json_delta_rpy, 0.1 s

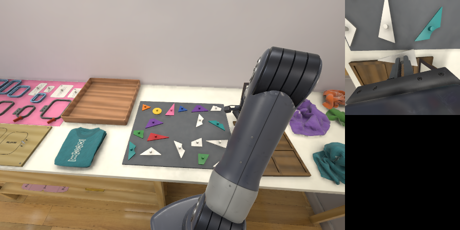R 390 -315 73, 0 0 -100, 100 -6 0, 10. Base. Camera 18 130 690, 66 -19 -73, -28 -96 0

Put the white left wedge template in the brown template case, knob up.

{"arm": {"position": {"x": -4.0, "y": -14.7, "z": -0.6}, "rotation": {"roll": 0.2, "pitch": -0.1, "yaw": -3.2}, "grip": 0.00}}
